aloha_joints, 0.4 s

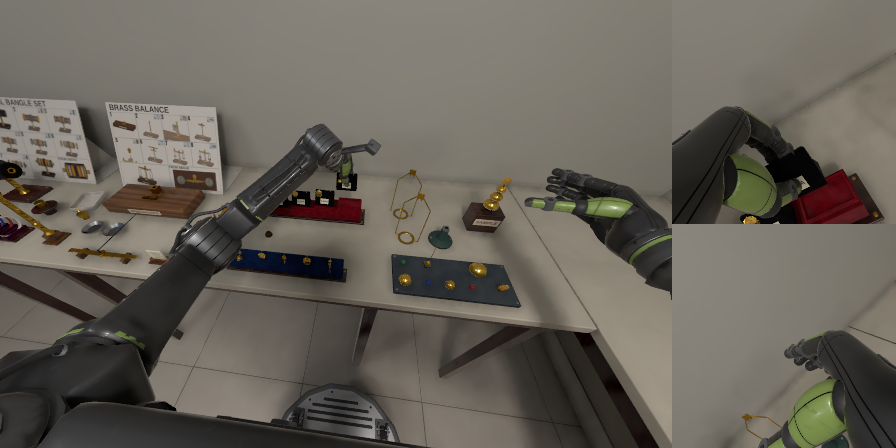R joints -4 46 32 137 51 -57 95, 452 -324 310, 68 70 -20, 72 -70 0, 96, tips 15 -12 123, 21 106 124, 4 106 125, -13 107 122, -28 104 102. L joints 64 12 -49 77 28 -76 47, 657 36 154, 14 -15 -98, -99 1 -15, 8, tips 15 -33 124, 24 -56 125, 6 -57 125, -10 -43 56, -22 -42 51. Torso joints 444. Base. Camera 102 6 553, 68 8 -73, 11 -99 0
[1.124, 0.216, -0.858, 1.341, 0.487, -1.326, 0.814, 0.09, 0.015, -0.033, 0.124, 0.024, -0.056, 0.125, 0.006, -0.057, 0.125, -0.010, -0.043, 0.056, -0.022, -0.042, 0.051, -0.067, 0.797, 0.550, 2.394, 0.891, -0.999, 1.666, 1.00, 0.015, -0.012, 0.123, 0.021, 0.106, 0.124, 0.004, 0.106, 0.125, -0.013, 0.107, 0.122, -0.028, 0.104, 0.102, 0.444, 0.000, 0.000, 0.000]

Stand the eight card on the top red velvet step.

[1.067, 0.200, -0.880, 1.332, 0.439, -1.275, 0.841, 0.00, 0.016, -0.044, 0.120, 0.023, -0.051, 0.123, 0.006, -0.052, 0.123, -0.011, -0.044, 0.055, -0.022, -0.042, 0.051, -0.066, 0.798, 0.550, 2.395, 0.891, -0.999, 1.666, 1.00, 0.015, -0.012, 0.123, 0.021, 0.106, 0.124, 0.004, 0.106, 0.125, -0.013, 0.107, 0.122, -0.028, 0.104, 0.102, 0.444, 0.000, 0.000, 0.000]
